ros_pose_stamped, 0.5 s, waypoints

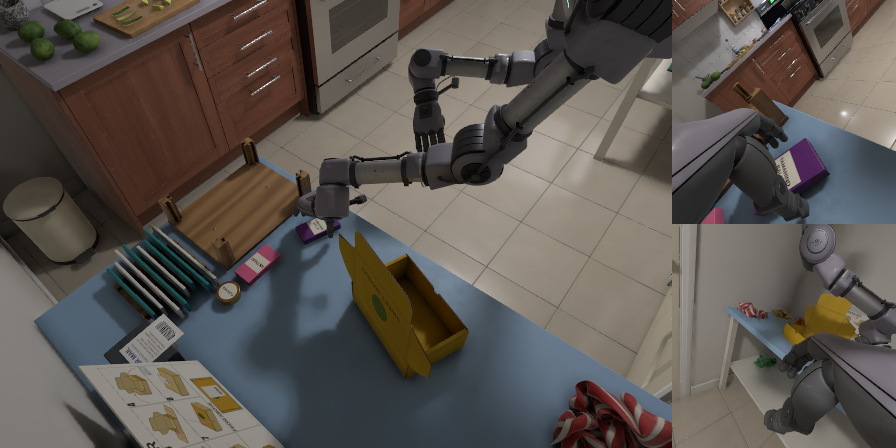R 242 -83 114, -33 25 -91, -3 96 28, 55, tips 15 12 125, 24 82 125, 5 82 126, -14 82 122, -35 82 109. L 533 140 30, 3 -4 -100, -66 75 -5, 80, tips 15 1 124, 25 -94 126, 5 -94 125, -15 -94 122, -38 -93 107. Base. Camera 277 872 963, 18 -61 -78, -98 -21 -6
right_pose: {position: {x: 0.2418, y: -0.0827, z: 0.1138}, orientation: {x: 0.036, y: -0.977, z: -0.136, w: 0.163}}
right_gripper: {position: 0.0546}
right_thumb: {thumb_x: 0.0149, thumb_y: 0.0119, thumb_z: 0.1246}
right_index: {index_x: 0.0236, index_y: 0.0815, index_z: 0.1254}
right_middle: {middle_x: 0.0050, middle_y: 0.0815, middle_z: 0.1256}
right_ring: {ring_x: -0.0139, ring_y: 0.0819, ring_z: 0.1216}
right_little: {little_x: -0.0355, little_y: 0.0824, little_z: 0.1094}
left_pose: {position: {x: 0.5325, y: 0.1397, z: 0.0297}, orientation: {x: -0.352, y: 0.936, z: -0.023, w: 0.009}}
left_gripper: {position: 0.0800}
left_thumb: {thumb_x: 0.0149, thumb_y: 0.0010, thumb_z: 0.1244}
left_index: {index_x: 0.0248, index_y: -0.0939, index_z: 0.1257}
left_middle: {middle_x: 0.0050, middle_y: -0.0940, middle_z: 0.1253}
left_ring: {ring_x: -0.0150, ring_y: -0.0940, ring_z: 0.1217}
left_little: {little_x: -0.0378, little_y: -0.0934, little_z: 0.1074}
base: {forward: 0.0000, left: 0.0000, turn_left: 0.000}

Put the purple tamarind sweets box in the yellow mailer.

right_pose: {position: {x: 0.2420, y: -0.0825, z: 0.1130}, orientation: {x: 0.034, y: -0.976, z: -0.140, w: 0.162}}
right_gripper: {position: 0.0550}
right_thumb: {thumb_x: 0.0148, thumb_y: 0.0115, thumb_z: 0.1247}
right_index: {index_x: 0.0234, index_y: 0.0815, index_z: 0.1254}
right_middle: {middle_x: 0.0050, middle_y: 0.0817, middle_z: 0.1256}
right_ring: {ring_x: -0.0139, ring_y: 0.0820, ring_z: 0.1216}
right_little: {little_x: -0.0353, little_y: 0.0825, little_z: 0.1094}
left_pose: {position: {x: 0.5325, y: 0.1397, z: 0.0197}, orientation: {x: -0.353, y: 0.935, z: -0.021, w: 0.007}}
left_gripper: {position: 0.0726}
left_thumb: {thumb_x: 0.0148, thumb_y: -0.0039, thumb_z: 0.1244}
left_index: {index_x: 0.0248, index_y: -0.0899, index_z: 0.1257}
left_middle: {middle_x: 0.0050, middle_y: -0.0890, middle_z: 0.1253}
left_ring: {ring_x: -0.0150, ring_y: -0.0890, ring_z: 0.1217}
left_little: {little_x: -0.0368, little_y: -0.0894, little_z: 0.1094}
base: {forward: 0.0001, left: 0.0002, turn_left: 0.000}
